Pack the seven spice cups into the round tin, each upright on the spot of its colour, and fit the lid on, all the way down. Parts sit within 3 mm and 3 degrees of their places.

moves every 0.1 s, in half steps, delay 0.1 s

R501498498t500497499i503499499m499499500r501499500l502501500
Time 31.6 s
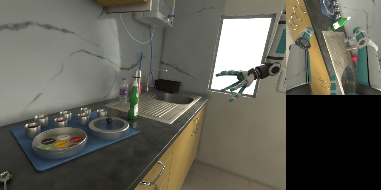C512 R625523487413548509505492600158t500410647i585472647m553573647r447573647l415472647e675395454

Rt500483490i513496493m497495501r503495501l506502501
Rt500477485i515495492m489485505r511485505l517506505
Rt500478484i514496492m489485505r511485505l518506505
Rt500486489i512496492m489485504r511485504l518506504
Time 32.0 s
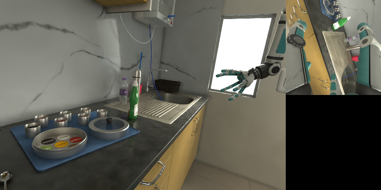C512 R625523487413548508505492600158t500389633i599468640m545561650r455561650l428477650e675395454

Ri509497492m489485502r511485502l518506502
Rt500497497i508497493m491488501r511485501l514505501
Ri507498494m493490500r511485500l512504500
Rm495493499r511485499l508503499
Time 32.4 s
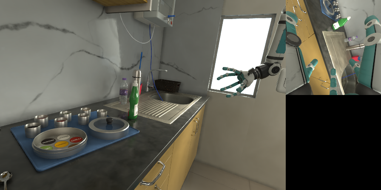C512 R625523487413548508505492600137t500382627i609464631m534546652r468544652l446483652e675395454

Rm496494499r511485498l506502499
Rm496495498r511485497l505501498
Rm496495498r510486496l505501498
Rm497496498r510486495l505501498
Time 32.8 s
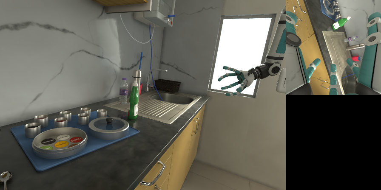C512 R625523487413548508505492600117t500382627i612464630m529539650r481526650l453485650e675395454

Rm497496498r510486494l505502498
Rm497496498r510487493l505502498
Rm497496497r509487492l505502497
Rm498497498r509488491
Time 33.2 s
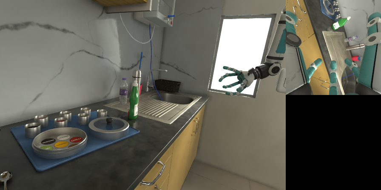C512 R625523487413548508505492600100t500382627i612464630m525535648r492511642l459487648e675395454

R501498498r508488490
Rr508489490
Rr508490489
Rr507490488
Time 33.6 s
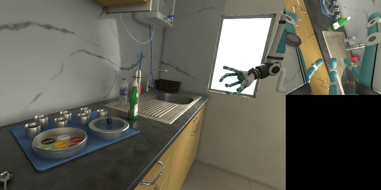C512 R625523487413548508505492600092t500382627i612464630m524533647r502497630l461488646e675395454

Rr507491487
Rr506492487 B501506500
Rr506492486 B503514500
Rr505493486 B506525499
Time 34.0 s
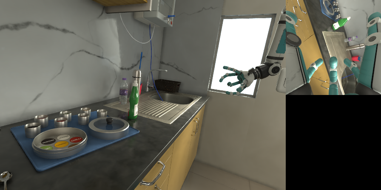C512 R623523486413548508505492600101t500382627i612464630m524533647r510487615l461488646e673395453

Rr503495488 B508534499
Rr502497491 B509543499
Rr501499493 B511549499
Rr500500494 B512556499
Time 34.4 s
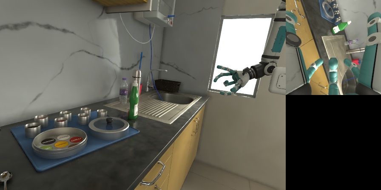C512 R608523476413548509505492600105t500382627i612464630m524533647r513482602l461488646e658395443

Rr500500494 B513561498
Rr499501494 B514564498
Rr499501495 B515566498
B515568499
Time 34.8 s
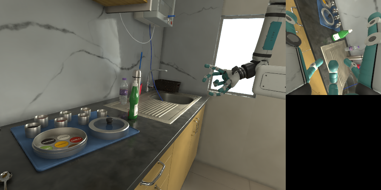C512 R585523461413548509506492599104t500382627i612464630m524533647r512483595l461488646e635395428

B515567499
B514565498
B513561498
B512557499
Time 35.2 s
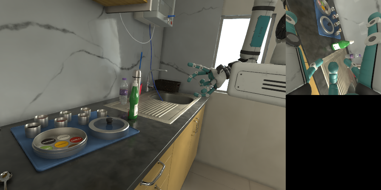C512 R561523446413548510506492599104t500382627i612464630m524533647r512483593l461488646e611395413

B511551499
B510543499
B508535499
B506526499
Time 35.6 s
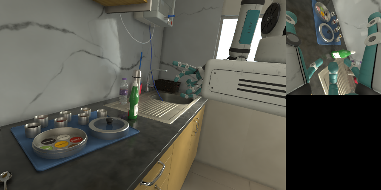C512 R544523436413548510507492599104t500382627i612464630m524533647r512483593l461488646e595395402

B503517499
B501507500
hold
hold
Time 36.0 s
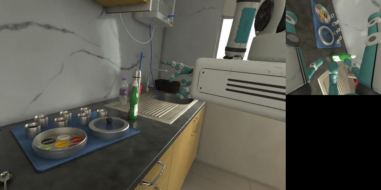C512 R541523433413548510507492599104t500382627i612464630m524533647r512483593l461488646e591395400

hold
hold
hold
hold
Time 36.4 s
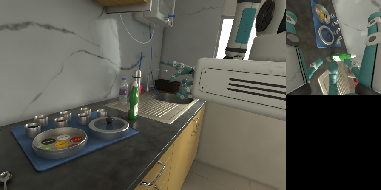C512 R541523433413548510507492599104t500382627i612464630m524533647r512483593l461488646e591395400

R501500498498500499500
R499502497496500498500
R499504497495502497500
R497506496492502498500
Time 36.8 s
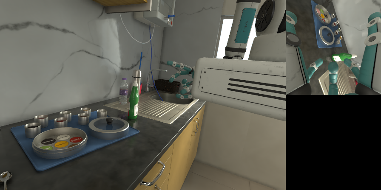C512 R541524433414549509507494600104t500382627i612464630m524533647r512483593l461488646e591395400

R497508494488502496500
R497512494486502492500
R496512491484504492500
R496514491481506492500
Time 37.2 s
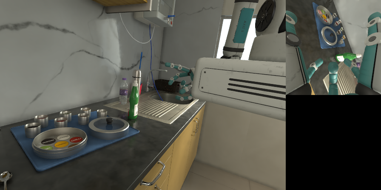C512 R540526432416554506509504599104t500382627i612464630m524533647r512483593l461488646e589395400

R496516491480506491500
R496520491477506488500
R495520488476508485500
R497520489476510485500
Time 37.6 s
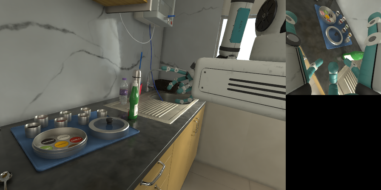C512 R539531430421561501516519597104t500382627i612464630m524533647r512483593l461488646e586395400

R497522489476512485500
R498522492475514482500
R498522492475514480500
R498522492475516480500
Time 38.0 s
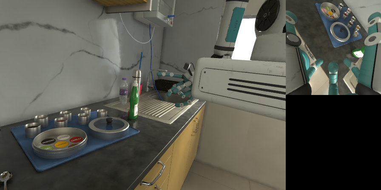C512 R538536428429570496528534590104t500382627i612464630m524533647r512483593l461488646e583395400

R499524493477518479500
R500524496478522477500
R501522498479524475500
R500520500481524476500
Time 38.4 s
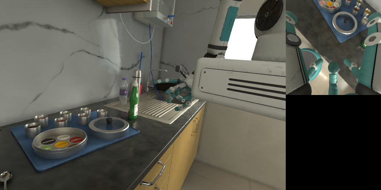C512 R538542427441580493548542577104t500382627i612464630m524533647r512483593l461488646e578394400

R499520502483526477500
R501518503484528475500
R502516505486530475500
R500514509490532476500
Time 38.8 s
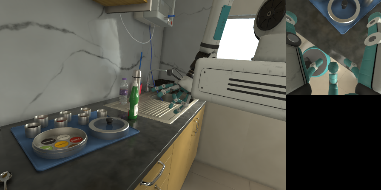C512 R539546428455589494569540560104t500382627i612464630m524533647r512483593l461488646e573394399

R497512510493534478500
R498510512497534480500
R496508516499536481500
R495506518500536482500
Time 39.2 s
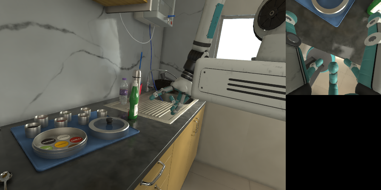C512 R538549432468595500588530538104t500382627i612464630m524533647r512483593l461488646e568394398

R491504520503536486500
R490500522504536488500
R489498521507536490500
R486496522509536491500
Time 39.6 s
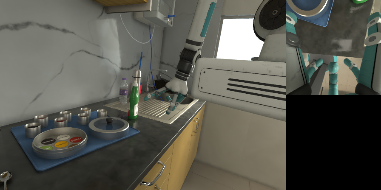C512 R536550437478597510597520514104t500382627i612464630m524533647r512483593l461488646e563394396

R484494521510536494500
R482490522513534498500
R482488522513532500500
R479486523512532502500
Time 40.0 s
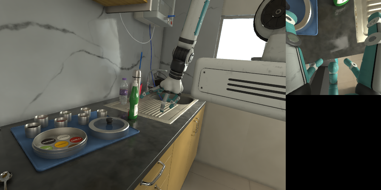C512 R532548442485596523598517490104t500382627i612464630m524533647r512483593l461488646e559394393

R477486522513530505500
R475486521513528505500
R476484519514526508500
R477484517513524509500
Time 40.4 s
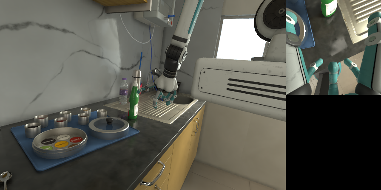C512 R527546447488593535593522471104t500382627i612464630m524533647r512483593l461488646e556394391

R476482515512524511500
R476484515512522511500
R477484513510518510500
R479486509509516509500
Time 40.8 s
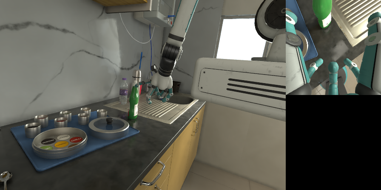C512 R521542451488589544585532459104t500382627i612464630m524533647r512483593l461488646e553393389

R480486508509516509500
R483486507509514509500
R486488506506510510500
R488490505505508507500
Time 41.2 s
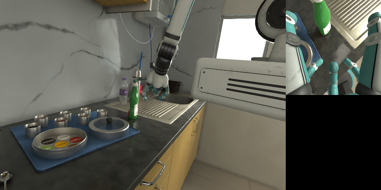C512 R517540452486585550579540453104t500382627i612464630m524533647r512483593l461488646e551393388

R491490504505508507500
R492492502503506506500
R496494503503504504500
R499496502
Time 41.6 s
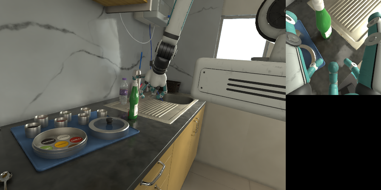C512 R515538453486583553575545450104t500382627i612464630m524533647r512483593l461488646e551393387

hold
hold
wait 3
R506500501
hold
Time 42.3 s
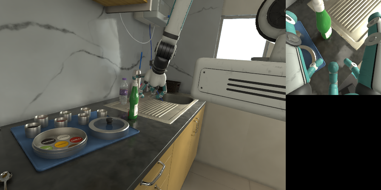C512 R515538453486583554574545450104t500382627i612464630m524533647r512483593l461488646e551393387

R504498500
hold
hold
R487502495
R468506492
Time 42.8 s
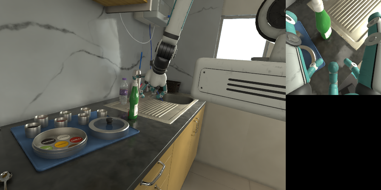C512 R515538453486583554574545450104t500382627i612464630m524533647r512483593l461488646e550393387

R442512490500498500500
R422516485
R407520487500496500500
R400520492
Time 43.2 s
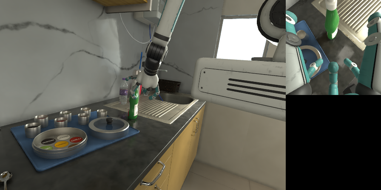C512 R501541451485583553575544451104t500382627i612464630m524533647r512483593l461488646e541398387

R400520501499496502500
R400522510499494502500
R404522523
R408522537502496501500
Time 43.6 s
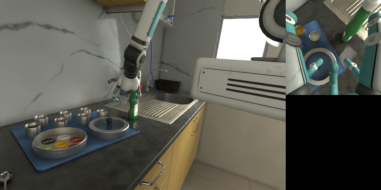C512 R478547452484584552577544453104t500382627i612464630m524533647r512483593l461488646e529408388

R414520551501494503500
R421520562
R429524564499496502500
R440532557
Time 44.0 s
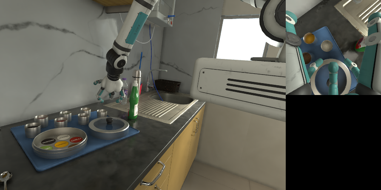C512 R460552463482584552578544455104t500382627i612464630m524533647r512483593l461488646e521421394

R461538538502498501500
R480538521502498501500
R494530508
R501518503
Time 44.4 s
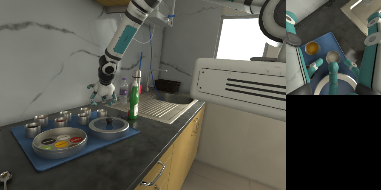C512 R452560470482584552579544457104t500382627i612464630m524533647r512483593l461488646e517432397

R504508502
R504502502
R504500500
hold
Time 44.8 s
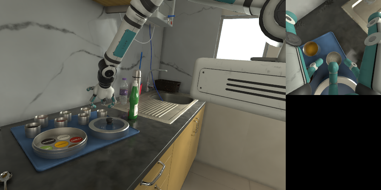C512 R452562471481583552579544457104t500382627i612464630m524533647r512483593l461488646e517433398

hold
R503498499
R503500499
R505508498
R507516495
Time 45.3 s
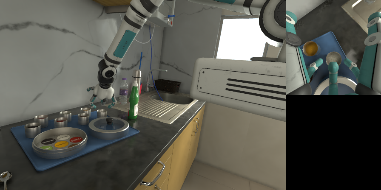C512 R452563471481583552579545457104t500382627i612464630m524533647r512483593l461488646e517433398

R507524495
R505528498
R503524499
R503516499
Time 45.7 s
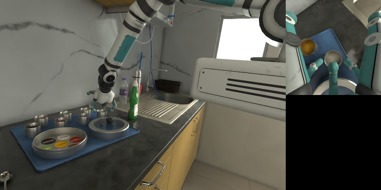C512 R452569470481583552579544457104t500382627i612464630m524533647r512483593l461488646e516437399

hold
hold
hold
hold
Rm496495500l506502501
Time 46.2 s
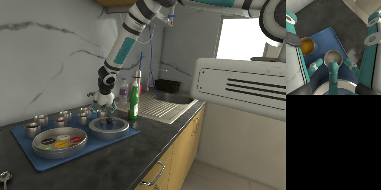C512 R452570470481583552579545457104t500382627i612464630m524533647r512483593l461488646e515438399

hold
Rm496495500l506502500
Rm498496500l504501500
Rm497496500l505502499
Rm496494499l508502498
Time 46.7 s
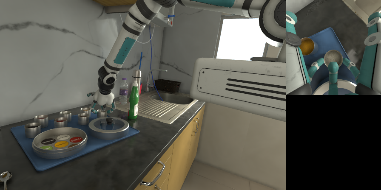C512 R452570470481583552579545457100t500382627i612464630m521528647r512483593l466489647e515438399

Rm494493498l510503497
Rm493493497l510504496
Rm492493497l509505497
Rl509507497
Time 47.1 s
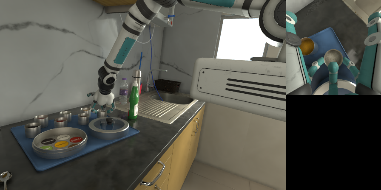C512 R452570470481583552579544457100t500382627i612464630m521527648r512483593l469488647e515438399

hold
hold
R504484500
R503466499
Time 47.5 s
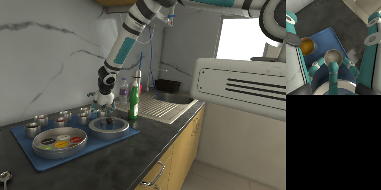C512 R452570470481583552579544457100t500382627i612464630m521527648r512483593l468489648e516437399

R503438499
R500424491
R488426467
R478444436500502500500
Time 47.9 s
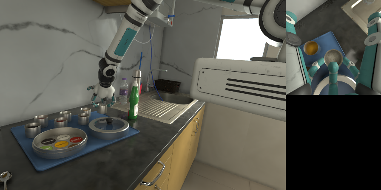C512 R452557469481583552578545457100t500382627i612464630m521527648r512483593l468489648e518427395

R470468416
R466488407502502501500
R467498405502502501500
R465498404502502501500
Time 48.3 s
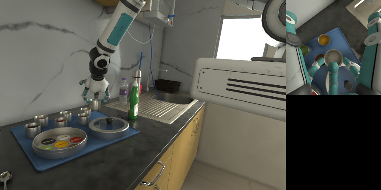C512 R444551451481583553578546456100t500382627i612464630m521527648r512483593l468489648e514422384

R465498404
R465498404500502500500
R465498404500504500500
R465500404
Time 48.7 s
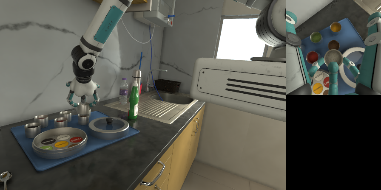C512 R436551430482582554577546455100t500382627i612464630m521527648r512483593l468489648e509422372

R468500411502500501500
R472500421
R478506439500500500500
R486514458
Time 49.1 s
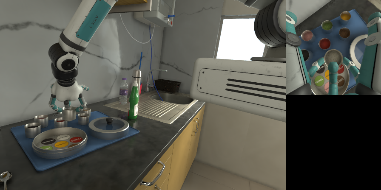C512 R429552412482582555576547455100t500382627i612464630m521527648r512483593l468489648e506424363

R493516478
R499514493
R503508499
R504502502
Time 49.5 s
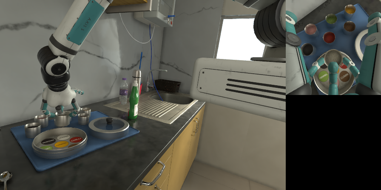C512 R427556408483582555576546455100t500382627i612464630m521527648r512483593l468489648e504427362

hold
R503498499
hold
hold
R504510500
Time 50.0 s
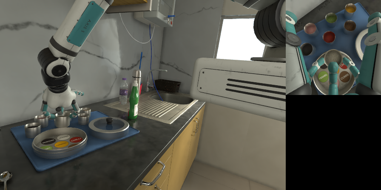C512 R427556408482582555576546455100t500382627i612464630m521527648r512483593l468489648e504427362

R507526499
R506538501
R504540500
R503534499
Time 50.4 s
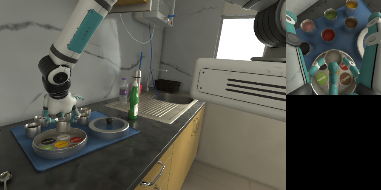C512 R428564408483582555576546455100t500382627i612464630m521527648r512483593l468489648e502432362

R503528499
R503520499
R504514500
hold
